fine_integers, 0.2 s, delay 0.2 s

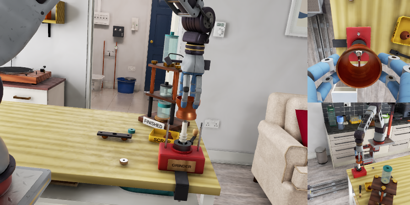R 642 -450 235, 1 -1 -100, 100 2 0, 67, tips 18 -41 146, 18 42 147, -18 42 146, -18 -40 147. Base. Camera -230 -342 454, 96 0 -26, 3 -100 10
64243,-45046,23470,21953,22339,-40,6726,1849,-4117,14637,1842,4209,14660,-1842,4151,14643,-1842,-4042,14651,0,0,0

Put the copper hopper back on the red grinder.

64251,-45056,17251,21942,22328,-51,5230,1822,-2852,14482,1842,2343,14405,-1842,2217,14371,-1842,-2192,14374,2,-1,1
